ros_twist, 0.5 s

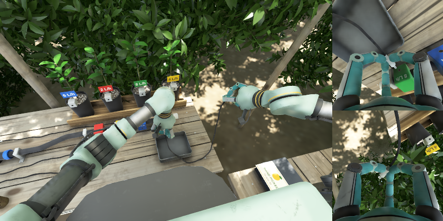R 486 -392 208, 76 13 -64, 50 51 70, 6, tips 0 -13 132, 8 7 131, -4 9 132. L 464 -101 45, -3 0 -100, 12 99 0, 6, tips 0 12 132, 8 -8 132, -4 -9 132. Base. Camera 99 -21 684, 61 -14 -78, -23 -97 0

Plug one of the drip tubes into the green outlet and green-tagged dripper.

right_twist: {linear: {x: 0.000, y: 0.000, z: 0.000}, angular: {x: 0.00, y: 0.00, z: 0.00}}
right_gripper: {position: 0.000}
right_thumb: {thumb_x: 0.000, thumb_y: 0.000, thumb_z: 0.000}
right_index: {index_x: 0.000, index_y: 0.000, index_z: 0.000}
right_middle: {middle_x: 0.000, middle_y: 0.000, middle_z: 0.000}
left_twist: {linear: {x: 0.031, y: 0.000, z: -0.010}, angular: {x: 0.00, y: -0.03, z: 0.03}}
left_gripper: {position: 0.004}
left_thumb: {thumb_x: 0.000, thumb_y: 0.000, thumb_z: 0.000}
left_index: {index_x: 0.000, index_y: 0.000, index_z: 0.000}
left_middle: {middle_x: 0.000, middle_y: 0.000, middle_z: 0.000}
cmd_vel: {linear: {x: 0.000, y: 0.000}, angular: {z: 0.000}}
